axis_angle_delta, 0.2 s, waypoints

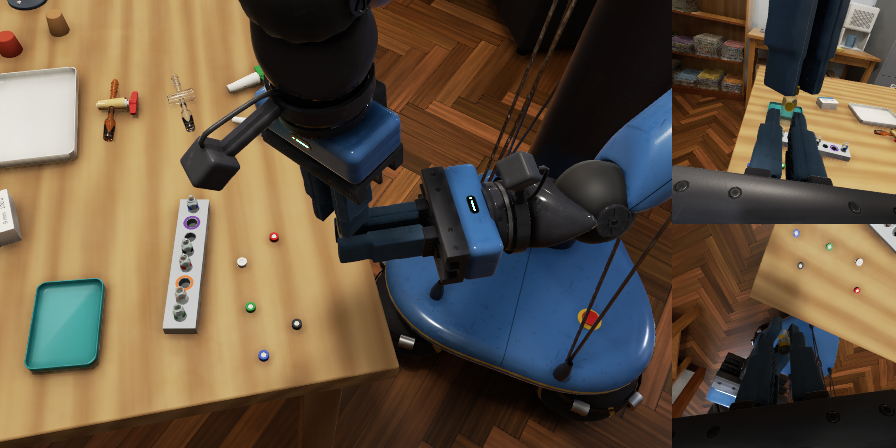R 526 -272 205, -8 13 -99, -37 -93 -9, 17. L 520 -262 159, 50 -86 -9, -87 -50 0, 11. Camera 817 -186 622, -54 -17 -82, -36 93 5

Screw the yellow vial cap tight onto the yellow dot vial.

right position: 0.0 0.0 0.0; rotation: -0.57 -0.82 0.02 0.7; gripper: 1.0
left position: 0.0 0.0 0.0; rotation: 0.26 -0.37 -0.89 0.4; gripper: 0.0
